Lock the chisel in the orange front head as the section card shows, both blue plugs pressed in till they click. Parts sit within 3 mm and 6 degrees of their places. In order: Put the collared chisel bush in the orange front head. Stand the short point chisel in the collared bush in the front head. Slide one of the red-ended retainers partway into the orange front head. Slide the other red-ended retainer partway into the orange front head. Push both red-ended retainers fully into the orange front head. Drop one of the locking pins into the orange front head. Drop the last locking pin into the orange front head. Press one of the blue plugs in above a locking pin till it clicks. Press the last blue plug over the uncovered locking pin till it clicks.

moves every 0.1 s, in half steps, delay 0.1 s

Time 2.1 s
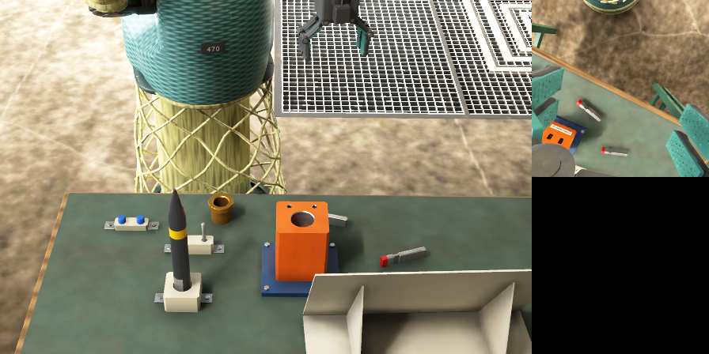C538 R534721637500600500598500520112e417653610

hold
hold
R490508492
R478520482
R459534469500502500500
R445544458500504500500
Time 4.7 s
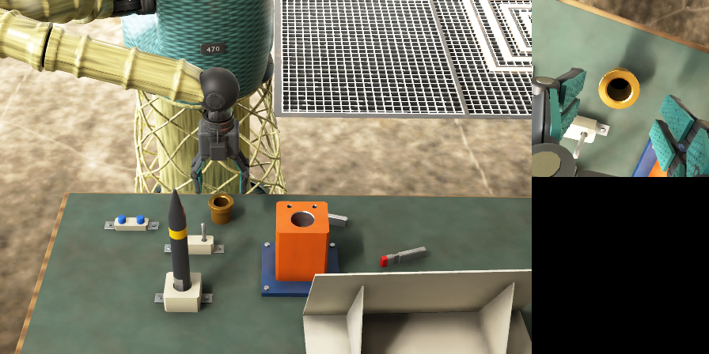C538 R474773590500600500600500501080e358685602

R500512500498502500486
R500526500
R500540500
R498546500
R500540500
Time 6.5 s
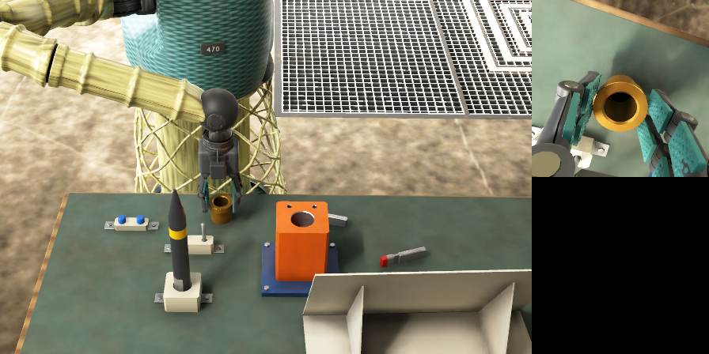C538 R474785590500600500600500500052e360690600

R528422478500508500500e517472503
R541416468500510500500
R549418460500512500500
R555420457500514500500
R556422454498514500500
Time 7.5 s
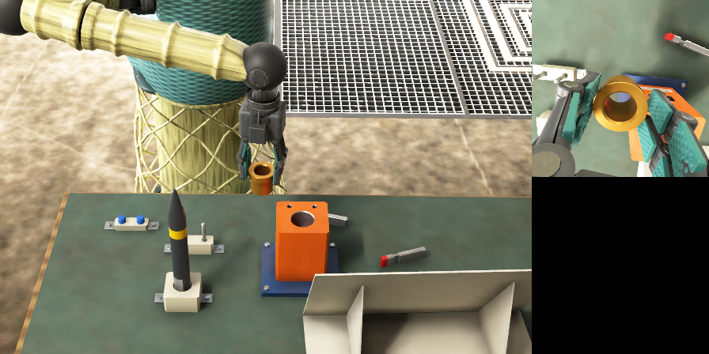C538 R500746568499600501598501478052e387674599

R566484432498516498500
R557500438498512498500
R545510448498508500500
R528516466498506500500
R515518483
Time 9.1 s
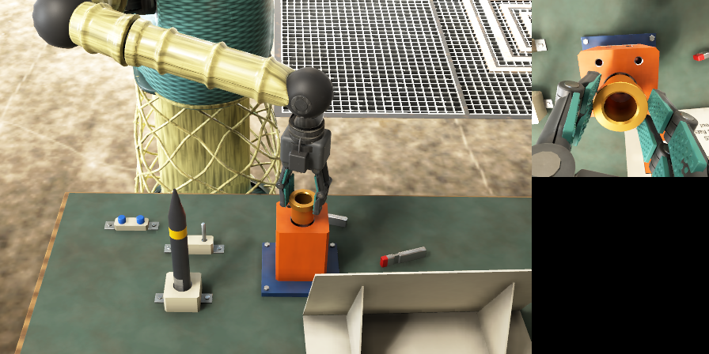C538 R516750550500600500594500466052e405680596

R500524500
R500530500
R500530500
R500522500
R500516502
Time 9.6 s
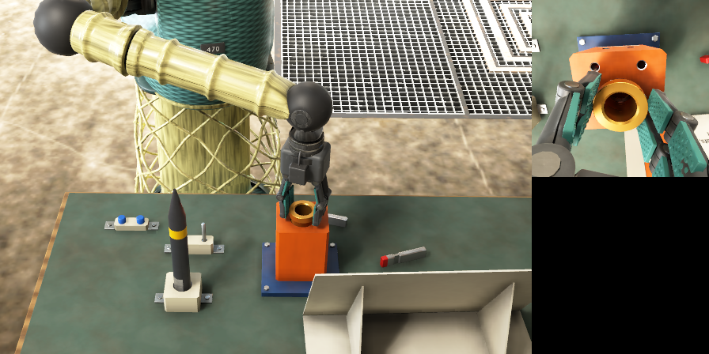C538 R516757550500600500594500466052e405683595

R500512502
hold
hold
R500502500500500500516
R500500500
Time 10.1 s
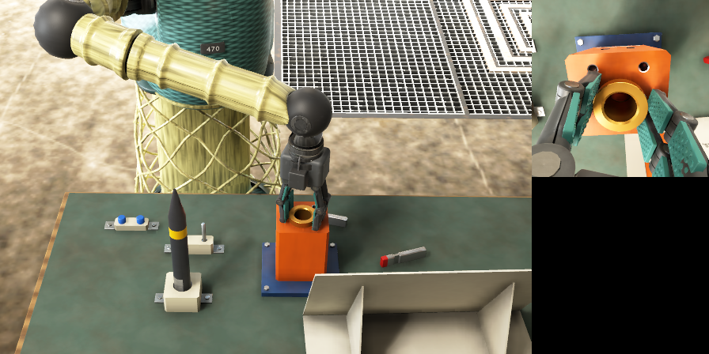C538 R516759551500600500594500466052e405684594

R500498500
R500494502
R500482502
R498470502
R487464505
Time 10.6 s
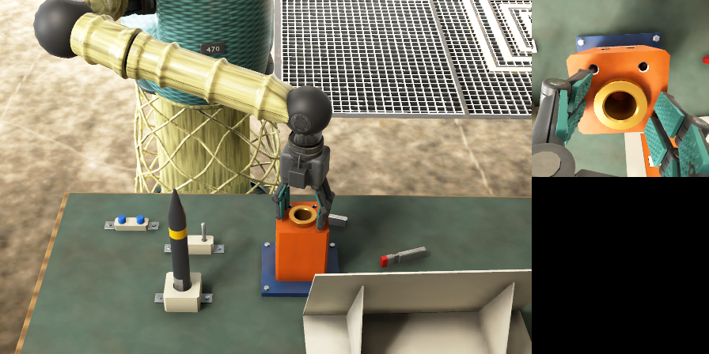C538 R516756551500600500594500466068e405682595

R467468508
R438474516
R413482523500500500512
R399486528
R395488527
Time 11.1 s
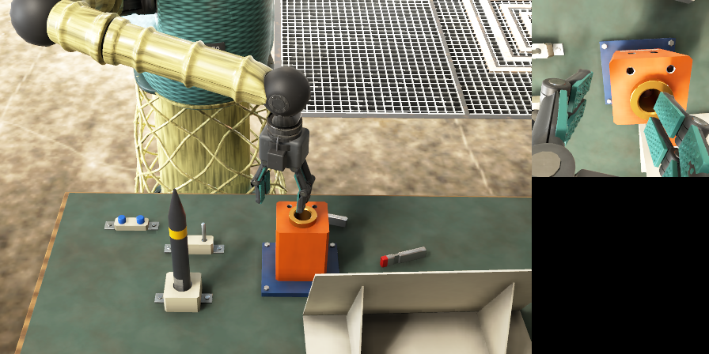C538 R501750555500600499594500466079e386677598

R395492527
R399492524
R410492520
R425494513
R449496500
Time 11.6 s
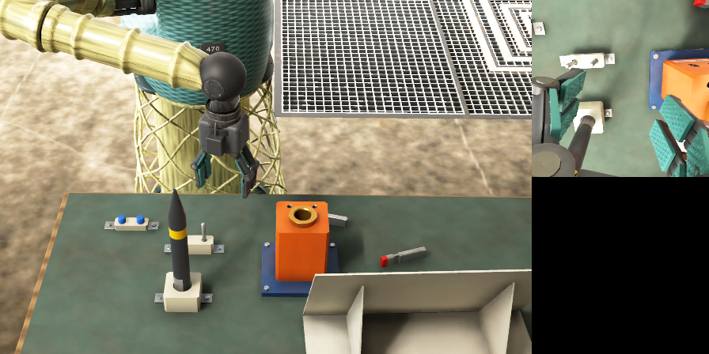C538 R477748561501600499594499466080e365676603

R470498492
R486500492
hold
hold
hold
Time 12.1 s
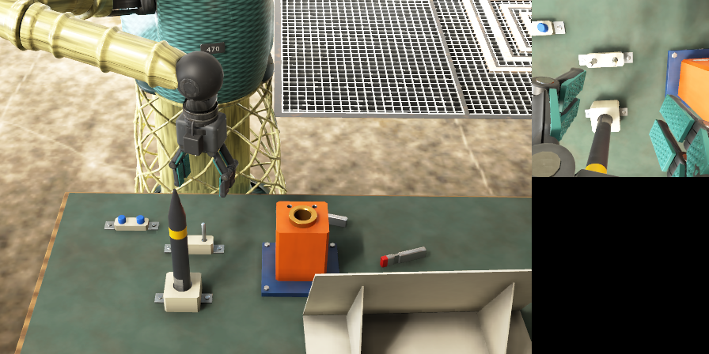C538 R469747560500600500594500466080e358676606

R495500487500500500476
R490500469
R482498449
R480498437
R479498433
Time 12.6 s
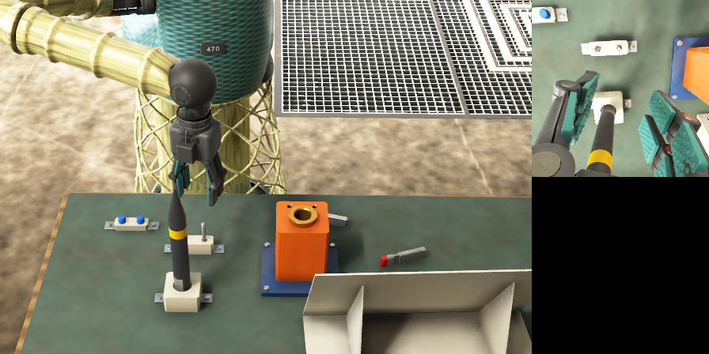C538 R466747552500600500594500466056e358678605

R480500437
R481500445
R485500454
R489498465
R491498475
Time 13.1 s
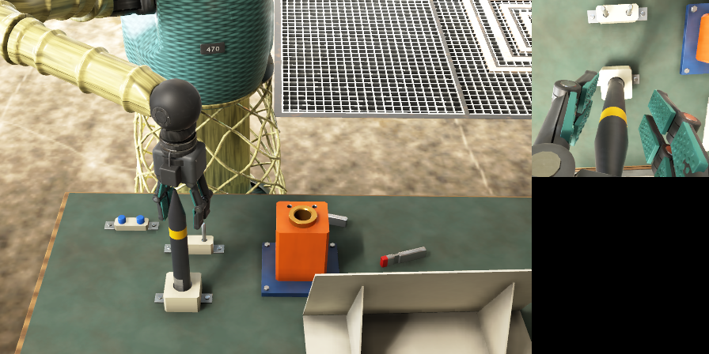C538 R460747536500600501594500466056e361681603

R495498487
hold
hold
R500498502500500500464
hold
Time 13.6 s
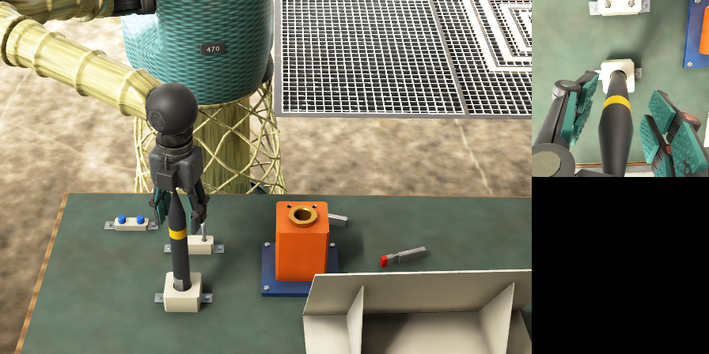C538 R459747534500600500594500466056e361681603

hold
R502500500
hold
hold
R500500500500500500500
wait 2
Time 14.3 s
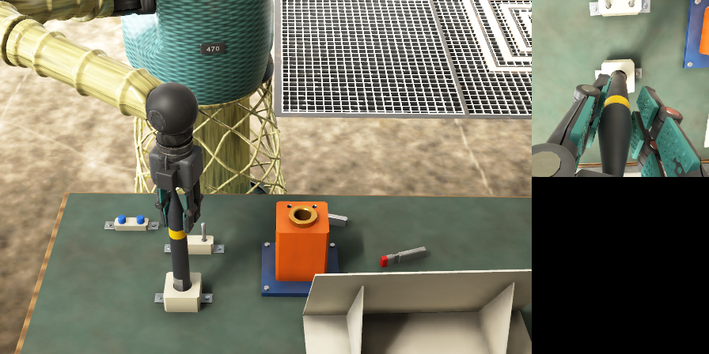C538 R459747534500600500594500466031e361681603

R502492502
R500482502
R500466500
R502446502
R503438504
R503432504
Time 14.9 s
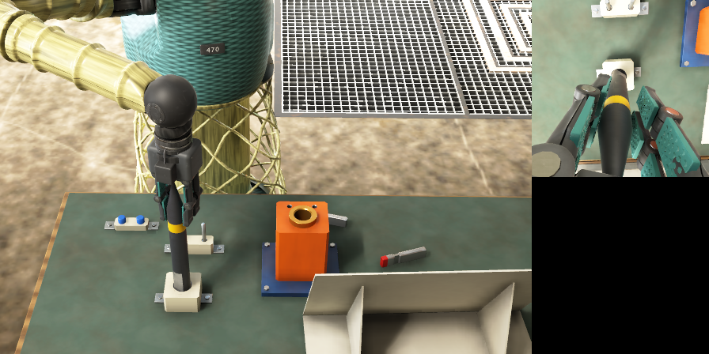C538 R459741534500600501594500466031e362679603

R509440504498504500500
R520448506498508500500
R535454512498514500500
R548452515498520500500
R559448519498526500500
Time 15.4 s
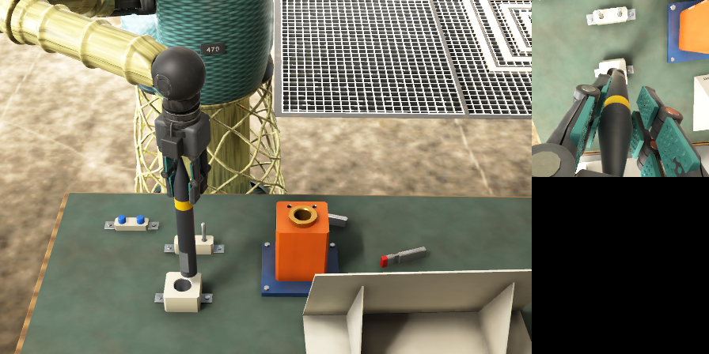C538 R465729535500600501591501459031e365673604

R568446524496532501500
R574446524496534501500
R576446526498534500500
R578444526498536500500
R578446526498536500500
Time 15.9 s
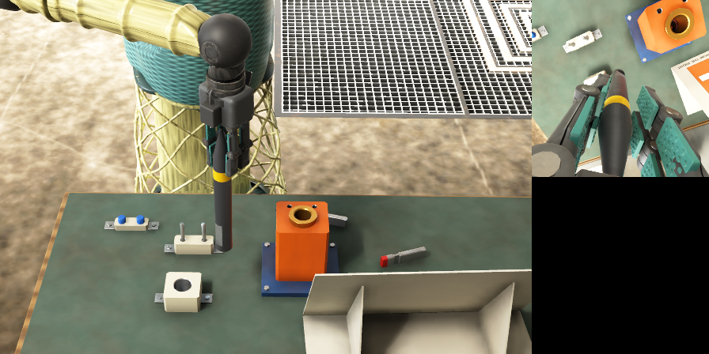C538 R483717541500600501574501433031e380665605

R580448525498536500500
R580450525498536498500
R578456526498536500500
R574462524498536500500
R567472522498532500500
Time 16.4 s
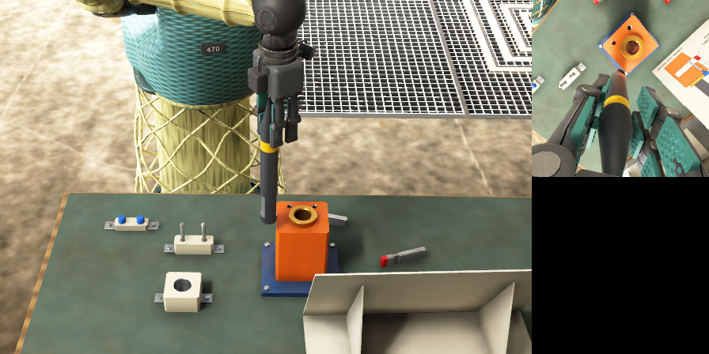C538 R505706547500600501547501412031e399657607

R559482521498528500500
R546490516498522500500
R537496513498518500500
R524500510498512500500
R513502506500506502500
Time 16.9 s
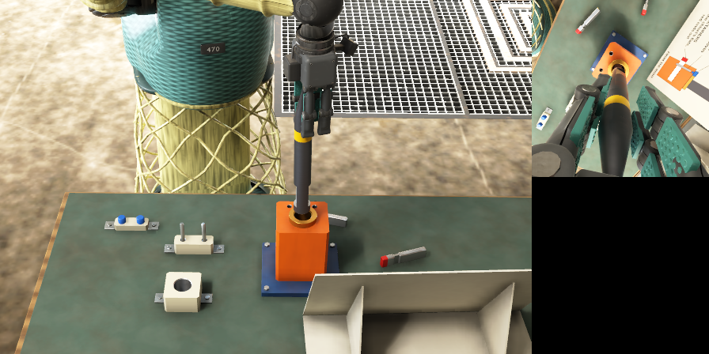C538 R519706551501600500526499403031e413654609

R505498503500502502500
hold
hold
hold
hold
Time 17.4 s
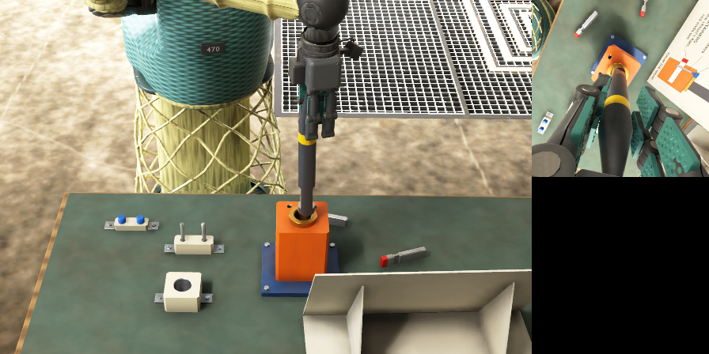C538 R520707551501600500525500403031e414654609

R498490502
R499488504
hold
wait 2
R498490502499500504500
R498490502499502504500
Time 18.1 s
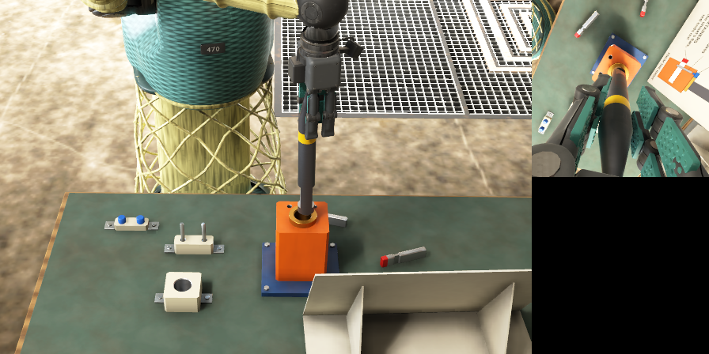C538 R520707551501600500525500403031e414654609

R501490504499502504500
R501492504499500504500
R498496502499500504500
R498502502
R500506502
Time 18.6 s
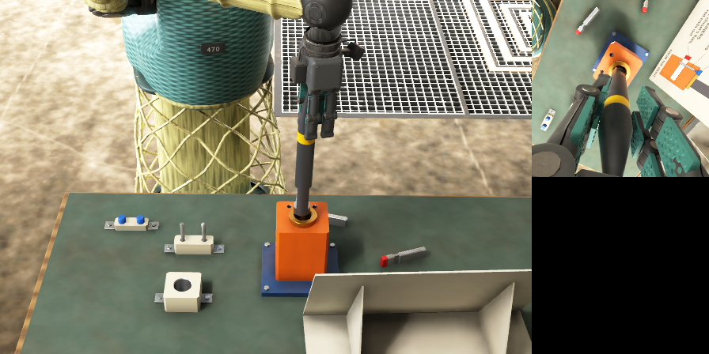C538 R520707552498600500524500403031e415654609

R500508502
hold
R499494504
hold
hold
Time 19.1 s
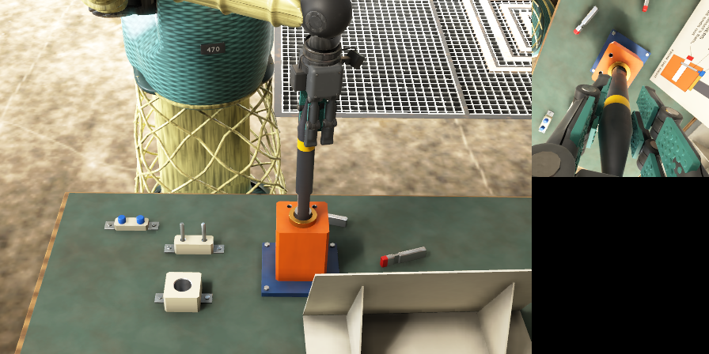C538 R520711551498600500524500403031e415655608

R500502502
R500518502
R498536502
R498544500
R498550502
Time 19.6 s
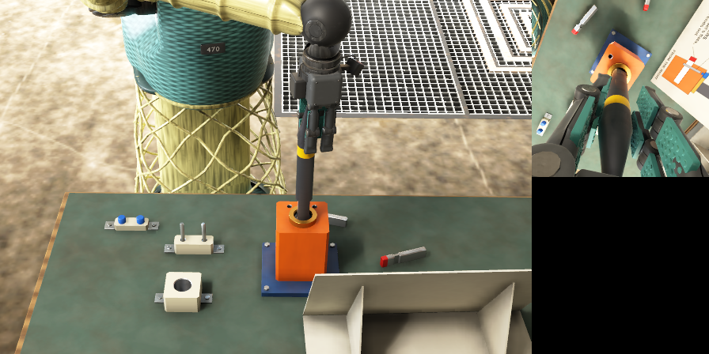C538 R520718552498600499524500403031e414658606

R500552502
R500550502
R498548502
R498538502
R498522502
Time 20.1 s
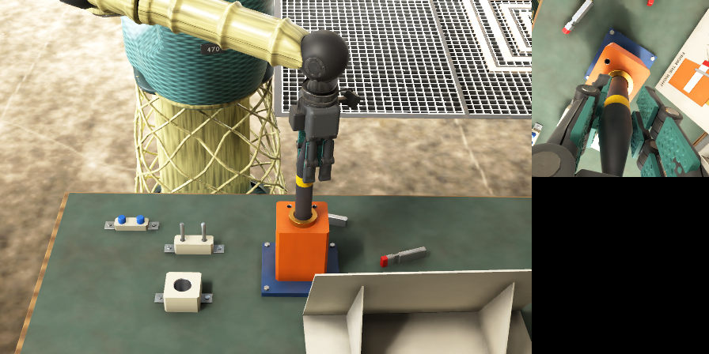C538 R520734551498600499524500403031e413664603

R498506502
hold
hold
R500496502
R500504502500500500521
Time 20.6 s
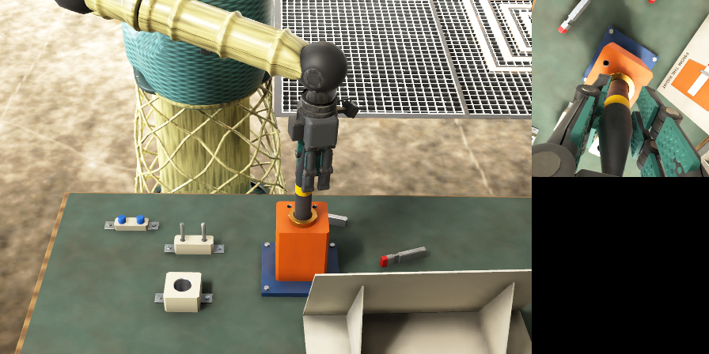C538 R520737551497600499524500403031e413665602

R500502502
R500498502
R500496500
R502496502
R515494505
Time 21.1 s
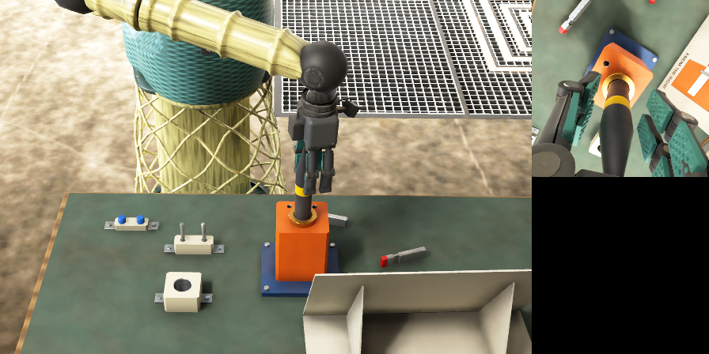C538 R520736552497600499524500403052e413665603

R528492509
R539490511500502500500
R545492512500506500500
R543502510500522500500
R540514508500540500500
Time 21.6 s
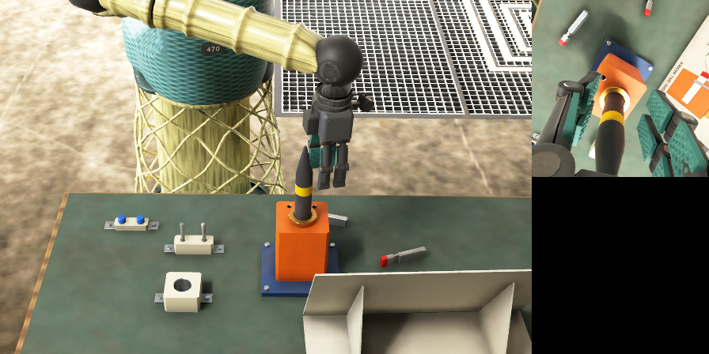C538 R529735554497600500520500402052e422665604

R536524505500560500500
R536532505500572502500
R533534504500578502500e549496513
R533534504500578502500
R531534504498578502500
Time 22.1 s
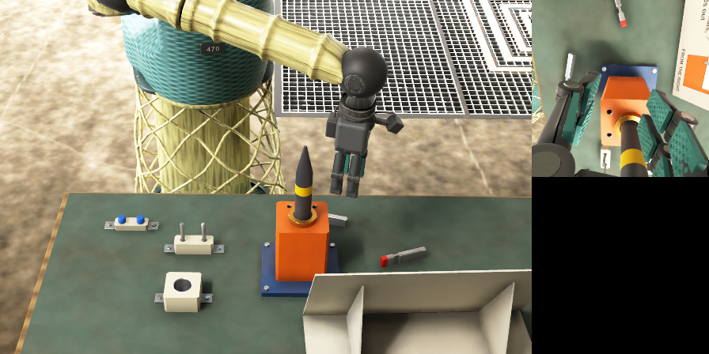C538 R537741555496600502467501406052e433665606

R531536504500578502508
R531536504500580502500
R531536504500580502500
R529536504500578500500
R529536504502578500500
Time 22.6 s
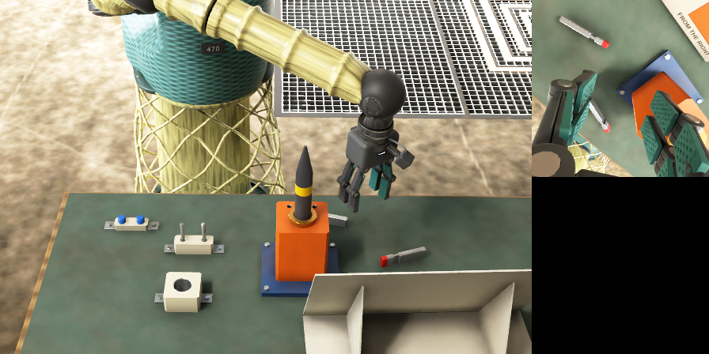C538 R547752556497600505408499460060e446668609

R529536503502578500500
R531536502502578500500e522524498
R531536504502578500500e515532491
R529538503502578500500e510532490
R529540503502578498500e511528492
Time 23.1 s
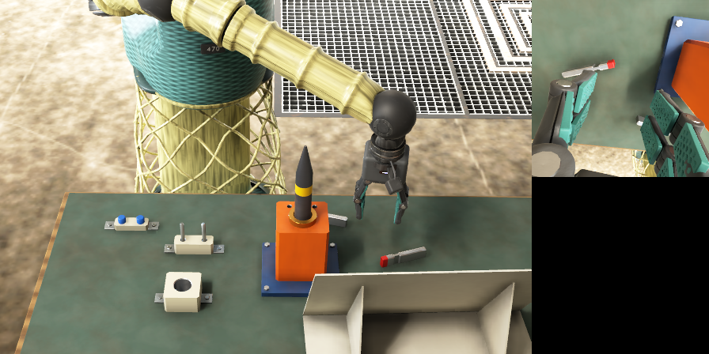C538 R555762557502600508405499532060e452674608

R531540504500580498500e509528492
R529540504500578500500e516524497
R527540503500574498500e511524494
R523542502500562498500e511524496
R518540500502548498500
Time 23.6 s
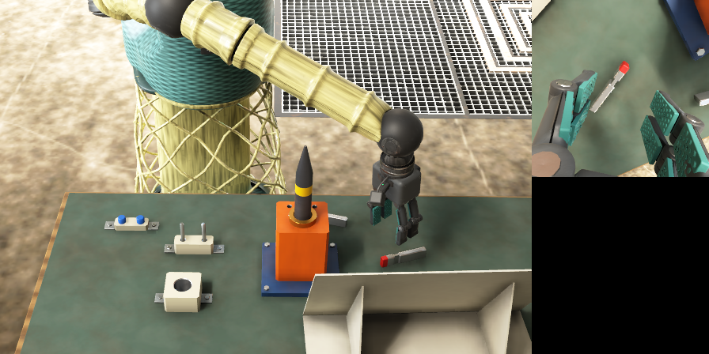C538 R562772557508600505444500583060e455680607

R513534502500530498500
R506526501500514500500
R500512500500506500500
R498504500
hold
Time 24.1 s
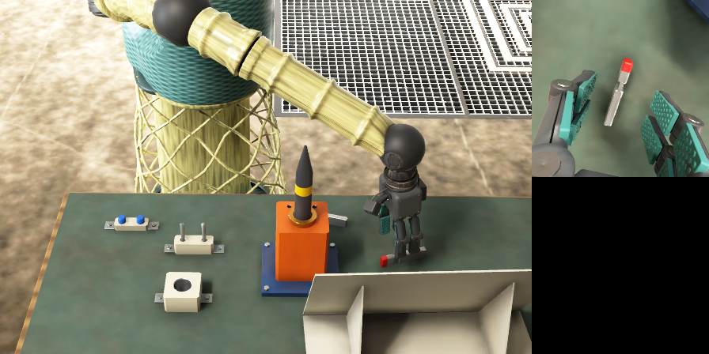C538 R565780557510599504468500595060e458684607

hold
hold
hold
R500500500
R502500498
hold
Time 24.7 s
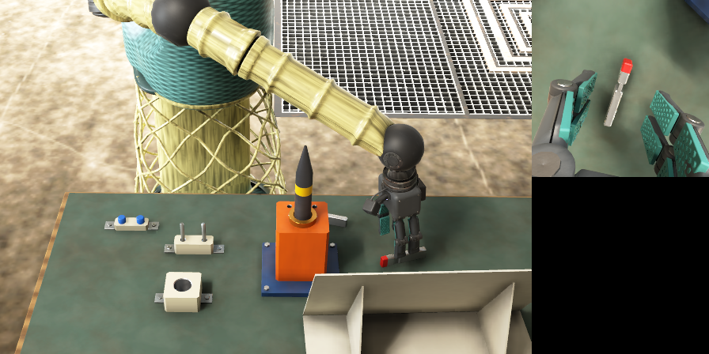C538 R565780557510599503468500595060e458684607

R500500500
hold
hold
R502512502500500500466
R505524503
R503538504
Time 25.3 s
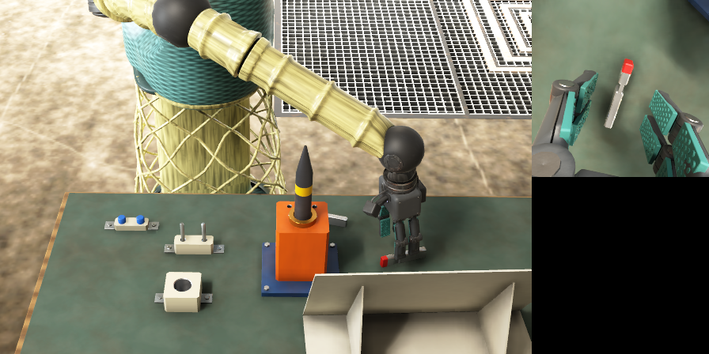C538 R565783558510599504468500595039e459685607

R502544500498502500500
R500540500
R500530502
R500516500
hold
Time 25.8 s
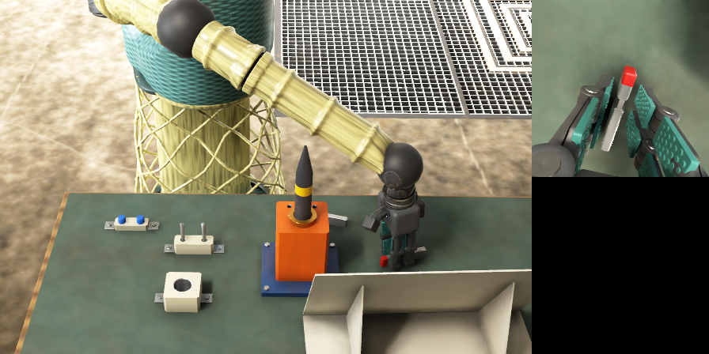C538 R566792558510600503468500595026e460690606

hold
R500498502500500500474
hold
hold
R498500500
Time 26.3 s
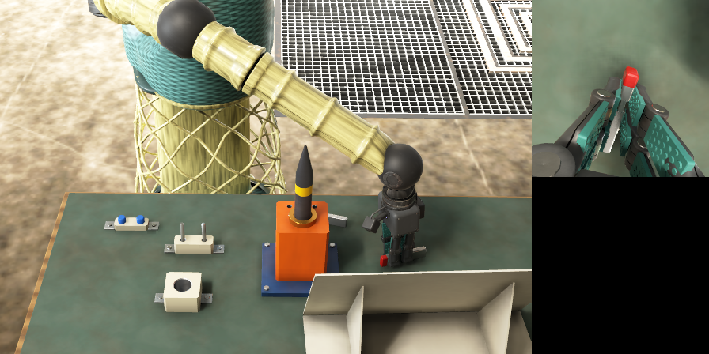C538 R566792558510599503468500595011e460690606

hold
hold
R500500500
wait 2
R498490500500496500500
R496478503500488500500
R487472509500468500500
R476474515500446500500
